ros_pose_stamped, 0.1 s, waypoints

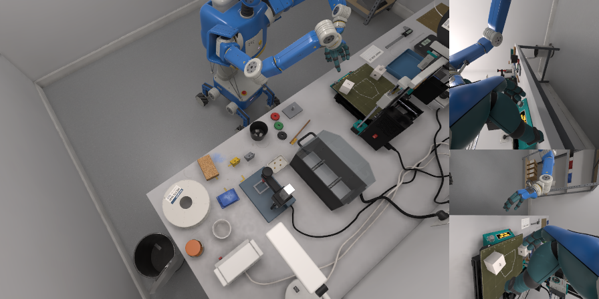R 651 -24 1014, 64 1 -77, -20 97 -16, 80, tips 15 -1 124, 21 94 125, 4 94 125. L 554 174 840, 68 -20 -71, 12 98 -17, 80, tips 15 1 124, 21 -94 126, 4 -94 125. Base. Camera 847 -960 1897, -30 27 -92, 72 69 -3
right_pose: {position: {x: 0.6512, y: -0.0244, z: 1.0142}, orientation: {x: -0.125, y: 0.932, z: -0.042, w: 0.339}}
right_gripper: {position: 0.0805}
right_thumb: {thumb_x: 0.0148, thumb_y: -0.0011, thumb_z: 0.1241}
right_index: {index_x: 0.0211, index_y: 0.0945, index_z: 0.1253}
right_middle: {middle_x: 0.0041, middle_y: 0.0944, middle_z: 0.1254}
left_pose: {position: {x: 0.5537, y: 0.1741, z: 0.8402}, orientation: {x: 0.023, y: 0.923, z: -0.101, w: 0.370}}
left_gripper: {position: 0.0799}
left_thumb: {thumb_x: 0.0150, thumb_y: 0.0006, thumb_z: 0.1243}
left_index: {index_x: 0.0212, index_y: -0.0944, index_z: 0.1256}
left_middle: {middle_x: 0.0044, middle_y: -0.0941, middle_z: 0.1251}
base: {forward: 0.0000, left: 0.0000, turn_left: 0.000}

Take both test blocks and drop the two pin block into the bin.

right_pose: {position: {x: 0.6589, y: -0.0218, z: 1.0001}, orientation: {x: -0.127, y: 0.932, z: -0.045, w: 0.337}}
right_gripper: {position: 0.0811}
right_thumb: {thumb_x: 0.0149, thumb_y: -0.0011, thumb_z: 0.1249}
right_index: {index_x: 0.0211, index_y: 0.0946, index_z: 0.1252}
right_middle: {middle_x: 0.0041, middle_y: 0.0947, middle_z: 0.1252}
left_pose: {position: {x: 0.5815, y: 0.1767, z: 0.8666}, orientation: {x: 0.017, y: 0.923, z: -0.076, w: 0.376}}
left_gripper: {position: 0.0795}
left_thumb: {thumb_x: 0.0150, thumb_y: 0.0004, thumb_z: 0.1237}
left_index: {index_x: 0.0211, index_y: -0.0943, index_z: 0.1263}
left_middle: {middle_x: 0.0046, middle_y: -0.0944, middle_z: 0.1251}
base: {forward: -0.0001, left: 0.0003, turn_left: 0.000}
